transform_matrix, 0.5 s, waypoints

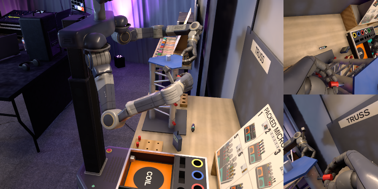R 473 -134 358, -33 88 -36, 87 43 25, 6, tips 15 37 124, 24 60 125, 7 56 125, -10 43 56, -22 42 51. L 475 111 363, -71 -61 -34, -63 33 71, 7, tips 15 -35 124, 24 -57 125, 6 -58 126, -10 -42 56, -22 -42 51. Base. Camera 497 -1200 861, -17 85 -49, 98 19 -2
right matrix: -0.375 0.868 -0.325 0.473 0.229 0.426 0.875 -0.134 0.898 0.253 -0.358 0.358; gripper: 0.006; thumb: 0.015 0.037 0.124; index: 0.024 0.060 0.125; middle: 0.007 0.056 0.125; ring: -0.010 0.043 0.056; little: -0.022 0.042 0.051
left matrix: 0.322 -0.626 -0.711 0.475 -0.718 0.328 -0.614 0.111 0.617 0.708 -0.344 0.363; gripper: 0.007; thumb: 0.015 -0.035 0.124; index: 0.024 -0.057 0.125; middle: 0.006 -0.058 0.126; ring: -0.010 -0.042 0.056; little: -0.022 -0.042 0.051
base: 0.000 0.000 0.000

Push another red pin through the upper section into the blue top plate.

right matrix: -0.382 0.866 -0.324 0.467 0.237 0.431 0.871 -0.123 0.893 0.255 -0.370 0.358; gripper: 0.000; thumb: 0.016 0.047 0.121; index: 0.023 0.053 0.123; middle: 0.006 0.052 0.123; little: -0.021 0.041 0.052
left matrix: 0.324 -0.627 -0.708 0.469 -0.717 0.325 -0.617 0.099 0.617 0.707 -0.344 0.363; gripper: 0.000; thumb: 0.016 -0.047 0.120; index: 0.023 -0.052 0.124; middle: 0.006 -0.052 0.123; little: -0.021 -0.041 0.052
